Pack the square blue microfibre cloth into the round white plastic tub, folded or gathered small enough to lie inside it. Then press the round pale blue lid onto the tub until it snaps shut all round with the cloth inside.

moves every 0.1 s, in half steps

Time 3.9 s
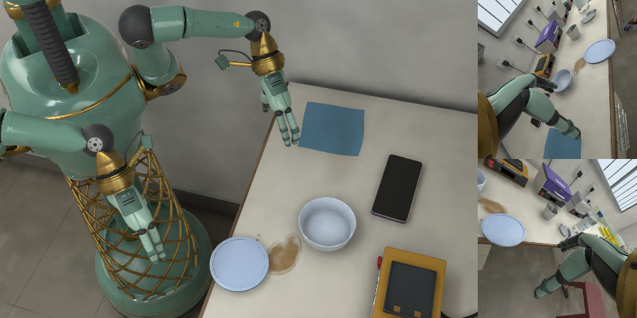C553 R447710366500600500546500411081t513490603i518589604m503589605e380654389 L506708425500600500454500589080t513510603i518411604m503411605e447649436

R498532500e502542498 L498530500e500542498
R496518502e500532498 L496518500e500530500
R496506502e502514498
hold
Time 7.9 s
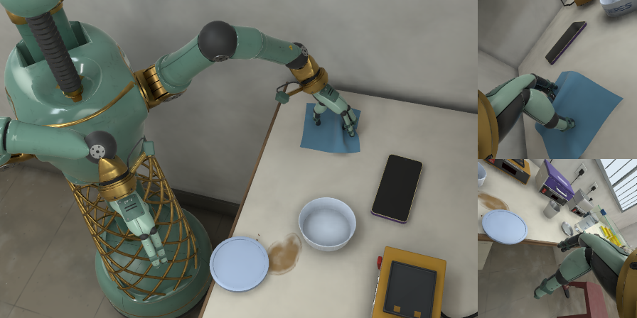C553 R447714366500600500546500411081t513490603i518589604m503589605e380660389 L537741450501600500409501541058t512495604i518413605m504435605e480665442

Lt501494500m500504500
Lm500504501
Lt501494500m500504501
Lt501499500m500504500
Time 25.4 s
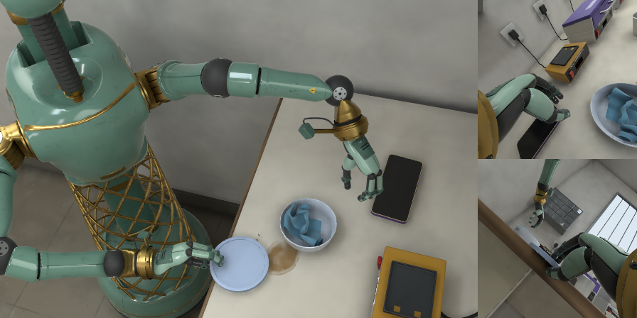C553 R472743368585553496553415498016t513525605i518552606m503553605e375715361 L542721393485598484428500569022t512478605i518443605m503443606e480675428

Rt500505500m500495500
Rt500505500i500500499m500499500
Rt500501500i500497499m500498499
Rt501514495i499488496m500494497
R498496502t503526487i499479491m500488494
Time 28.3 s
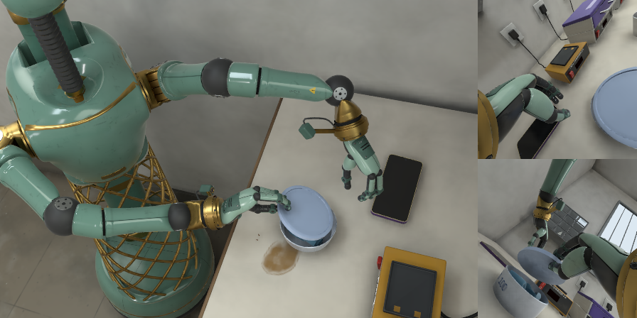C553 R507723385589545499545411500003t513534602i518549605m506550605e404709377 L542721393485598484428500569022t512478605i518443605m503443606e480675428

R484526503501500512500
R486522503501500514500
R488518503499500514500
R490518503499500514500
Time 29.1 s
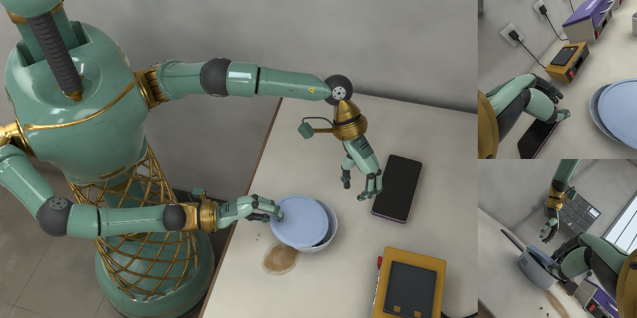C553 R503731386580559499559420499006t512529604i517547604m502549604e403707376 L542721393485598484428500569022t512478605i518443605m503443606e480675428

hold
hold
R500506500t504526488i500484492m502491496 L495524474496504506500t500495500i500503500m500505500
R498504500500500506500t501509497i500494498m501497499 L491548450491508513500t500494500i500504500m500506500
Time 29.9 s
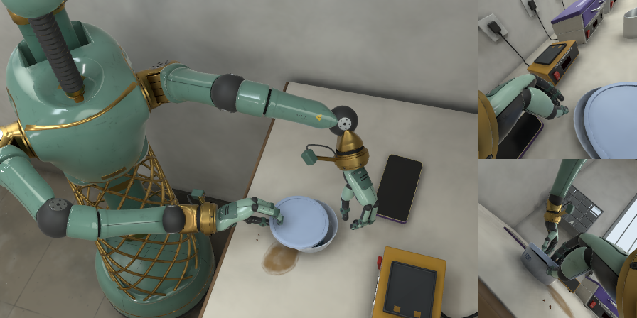C553 R502733385579561499561421499013t512525604i517550605m502551604e402706375 L539734383476595480432498573008t513470605i518449605m503451606e483682425

R476488499t500491500i500510500m500509501 L484520501t500496499i500502500m500502499
R488480501t501491500i501512500m501507501 Lt500499500i500502500m500500499
R496484502t501494501i501508501m502505501
Rt501499501i501503501m502502501 Lt500501500m500499500
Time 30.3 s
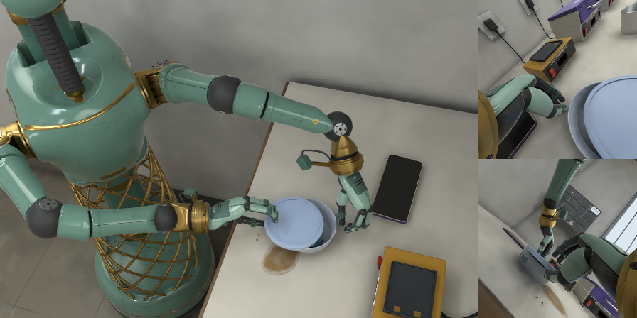C553 R499731385579562499562421499030t512518604i517561605m502559605e400703373 L538736383477595480432499573003t513468605i518451605m503453605e482682424

hold
Rt500501500i500499500
hold
hold
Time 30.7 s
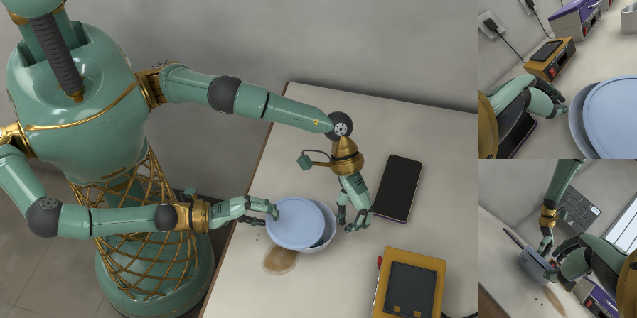C553 R499731385579562499562421499029t513518605i518561605m503560605e400703373 L538736383477595480432498573004t513469604i518452605m503452605e482682424

R494500502
hold
hold
R496498502
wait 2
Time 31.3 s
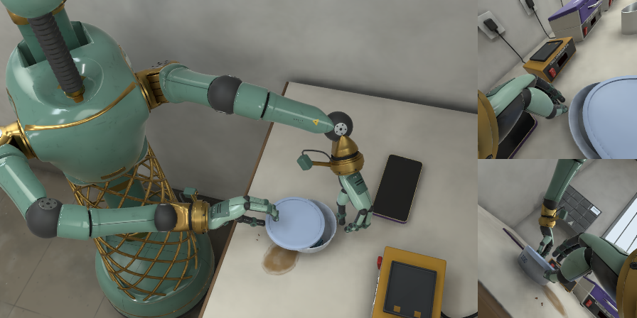C553 R499731385579562499562421499030t513518604i518561605m503560605e400703373 L538736383477595480432498573004t513469604i518452605m503452605e482682424

R500498496 L492498500
R504498492 L488498499
R506500496
R508500500
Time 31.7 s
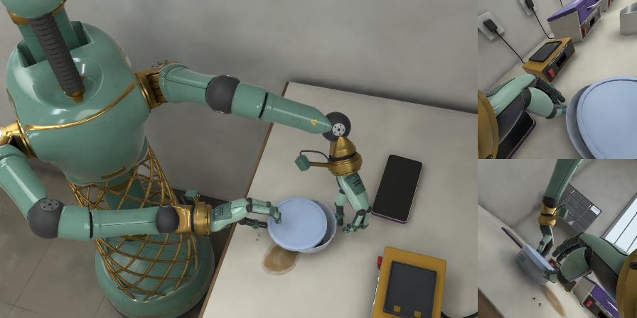C553 R500731383579562499562421499030t513518604i518561605m503560605e401704373 L537736383477595480431498573004t513469604i518452605m503452605e481681424

R512498501
R512498503
hold
hold
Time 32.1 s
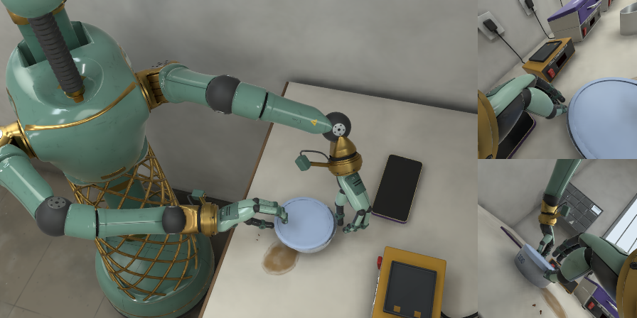C553 R503731383579562499562421499029t513518604i518561605m503560605e403705375 L537736383476595480432498573004t513469604i518452605m503452605e481681424

hold
hold
R496498502
R498496498
R499496486
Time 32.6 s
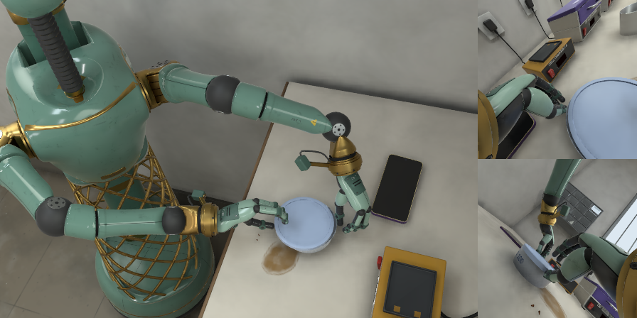C553 R504730382579562499562421499030t513518604i518561605m503560605e403705375 L537736383477595480432498573004t513469604i518452605m503452605e481681424

R501496482
R501500490
R504500500
R504500506
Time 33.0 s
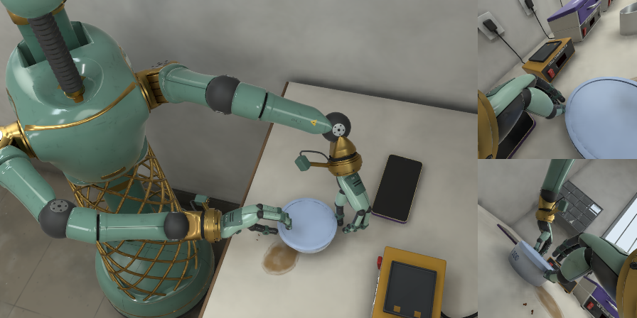C553 R505731380579562499562421499030t513518604i518561605m503560605e403708376 L537736383477595480432498573004t513469604i518452605m503452605e481681424

R502498506
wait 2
Lt501501500
hold
Rt501501500
R494498506
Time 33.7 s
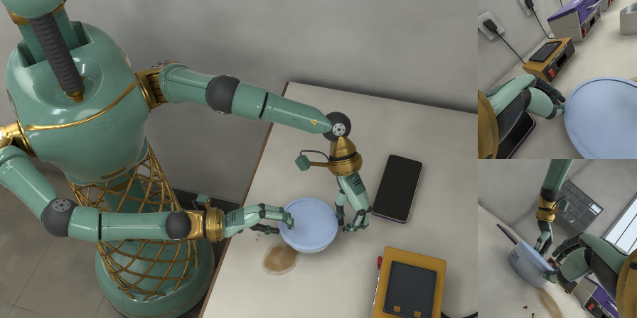C553 R506731380579562499562421499030t512518604i518561605m503560605e404709377 L537736383476595480432498573004t512468604i518452605m503452605e481681424

R494498508 Lt501502501
hold
Rt501502500 Lt502502501
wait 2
R482498501 L502482502
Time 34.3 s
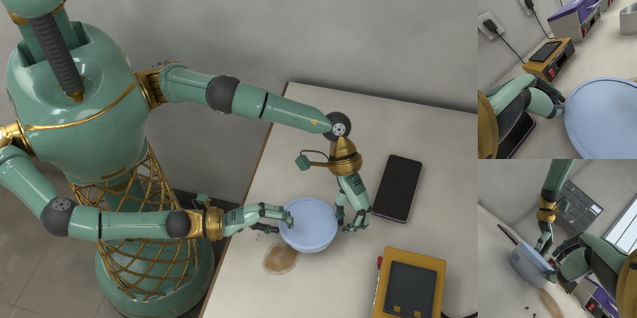C553 R506731380579562499562421499030t512518605i518561605m503560605e404708377 L537736383476595480432498573004t512469605i518452605m503452605e481681424

R472498497 L508464502500502500500
R478508499 L492454502502506496500t500500499
R488516503t500499500 L468456504504510492500
R492512504 L446472501507516486500
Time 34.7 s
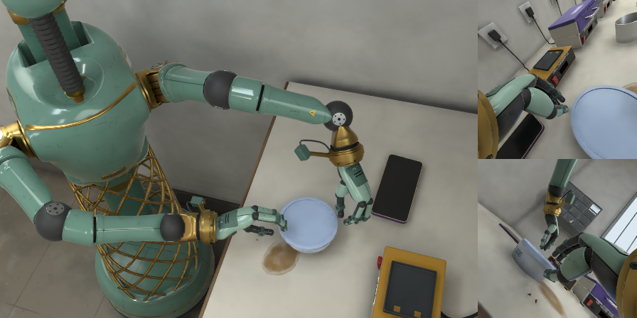C553 R503733380579562499562421499029t513519604i518561605m503560605e401708374 L536728383478596482435499576005t514470604i518452605m503452605e479678424

L432490500511522479500t499499500
L426496500513524479500
L430500500513524481500e445476491
L454516502509518485500
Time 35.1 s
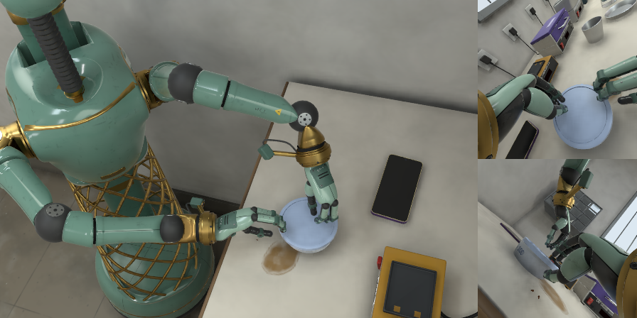C553 R502733380579562499562421499029t513518604i518561605m503560605e401709374 L523726383490599492447501585004t513469604i518452605m503452605e464669421

L478532503506510494500
L490534503
L494528502
L496524502
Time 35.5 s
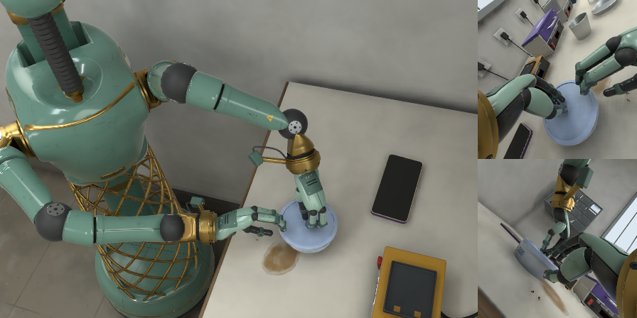C553 R502733380579562499562421499029t513518604i518561605m503560605e402709374 L519731384495600496452501588003t513468604i518452605m503452605e463670421

L498530500t500501501m500500501
L498530500502500502500t500499499i500502499
Lt501494498i500506498m500502500
Lt501490496i499509497m500503499
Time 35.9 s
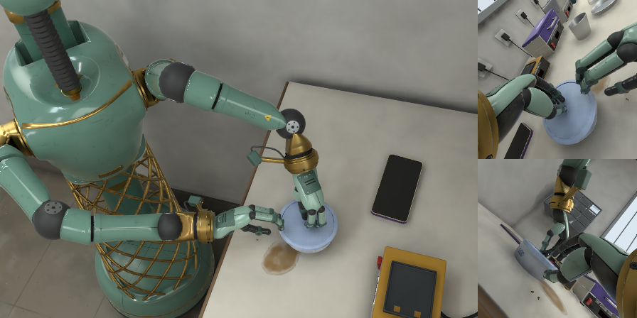C553 R501733381579561499561421499029t513518604i518561605m503560605e402709374 L519731384496600496452502588002t512467603i518453605m503452604e464670420

Lt502487496i499509497m501504499
Lt502485494i499508497m501505499
hold
R506504496 L506510496t502491496i500504498m500499500
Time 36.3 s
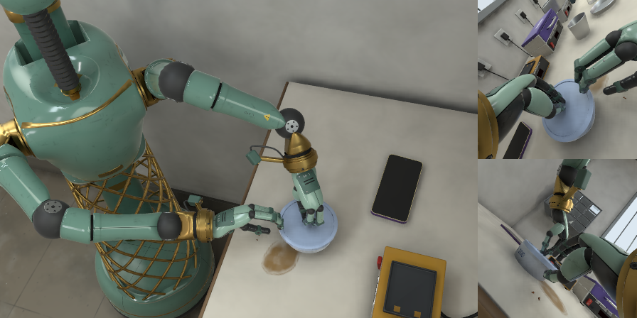C553 R501732381579561499561421500029t513518604i518561605m503560605e402709374 L518732384496600496452502588000t512463602i517457604m504456603e464671420

L508478498t501504501i500493501m499490502
R508502500 L520444509498496502500t501520503i501481502m499480503
R510498507 L538420530496486504500t501526503i500478502m500483502
R511496513 L553416547494480506500i500482501m500485501
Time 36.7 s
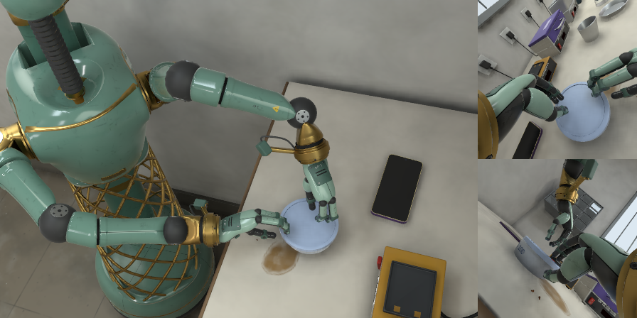C553 R505734379578562499562422499030t513518604i518561605m503560605e403710375 L524722386493600495449500586023t513477605i518442606m503440606e465668423

R513496513 L563422551494480508500m500492500
R510492507 L552448539496484506500
R504486504 L525480517
R496484502 L502496502500498500500
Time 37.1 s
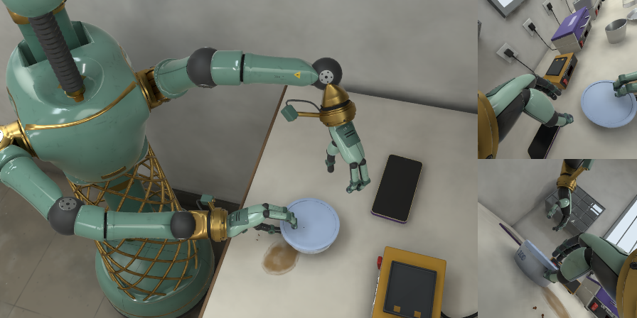C553 R508733381578562499562422500030t513518604i518561605m503560605e406711378 L535711394489599491440500580043t513488605i517433606m503432606e474669429

hold
hold
hold
hold
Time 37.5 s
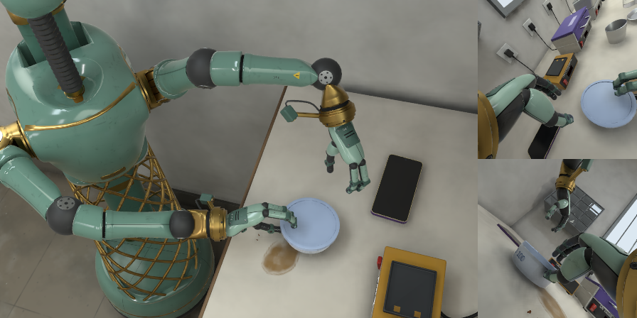C553 R508731381579562499562421499030t513518604i518561605m503560605e406710378 L535710393489599492439500580043t513489605i517433606m503432606e474669429

hold
hold
R492494504
R492490504
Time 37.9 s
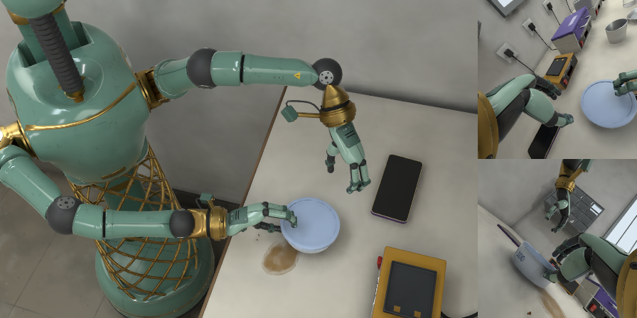C553 R508731381579562499562421499030t513518604i518561605m503560605e405709378 L535710393489599492439500580043t513489605i517433606m503432606e474669429

hold
hold
R494496504
hold
hold
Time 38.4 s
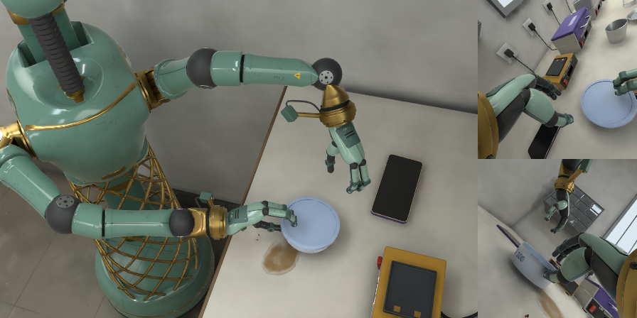C553 R508730381579562499562421499030t513518604i518561605m503560605e405708378 L535710393489599492439500580043t513489605i517433606m503432606e474669429

R494504502
R492510502
R490514503
R486512503
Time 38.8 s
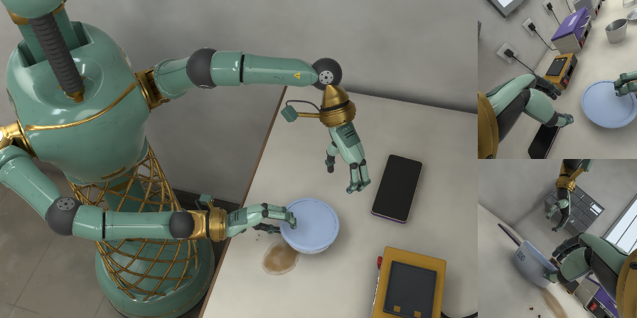C553 R507732381579562499562421499030t513518604i518561605m503560605e405710378 L535710393489599492439500580043t513489605i517433606m503432606e474669429

R468502498
R446490493
R433470489
R429454488
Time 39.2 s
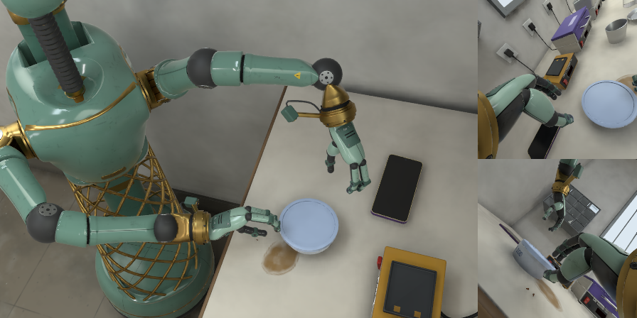C553 R500732379579562499562421499030t513518604i518561605m503560605e397704371 L535710393489599492439500580043t513489605i517433606m503432606e474669429

R431446488
R437446489
R462466494
R486488501
